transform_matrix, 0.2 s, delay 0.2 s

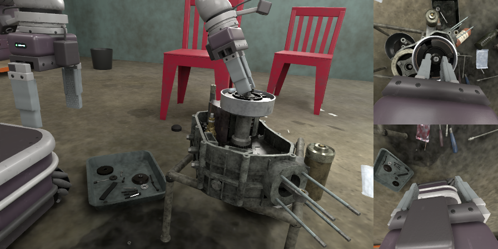R 408 -65 415, 0 0 -100, 0 -100 0, 94. L 724 132 446, 47 -12 -87, -24 -97 0, 27. Camera 708 -422 559, -18 92 -36, 98 21 5
right matrix: 1.000 0.000 -0.002 0.408 0.000 -1.000 -0.001 -0.065 -0.002 0.001 -1.000 0.415; gripper: 0.094
left matrix: 0.848 -0.243 0.471 0.724 -0.211 -0.970 -0.119 0.132 0.485 0.001 -0.874 0.446; gripper: 0.027

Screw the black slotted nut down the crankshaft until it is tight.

right matrix: 1.000 0.000 -0.001 0.408 0.000 -1.000 -0.001 -0.065 -0.001 0.001 -1.000 0.415
left matrix: 0.853 -0.226 0.470 0.720 -0.199 -0.974 -0.108 0.130 0.482 -0.001 -0.876 0.446
